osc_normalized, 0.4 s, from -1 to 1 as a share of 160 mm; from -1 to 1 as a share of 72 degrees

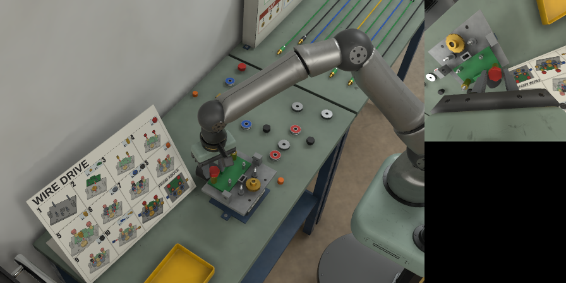R 505 348 148, 0 0 -100, 44 90 0, 37. Base. Camera 43 991 1249, 37 -51 -78, -82 -58 -1

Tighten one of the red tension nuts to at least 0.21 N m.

[-0.004, -0.002, -0.006, -0.001, 0.000, 0.706, 1.00, 0.000, 0.000, 0.000]
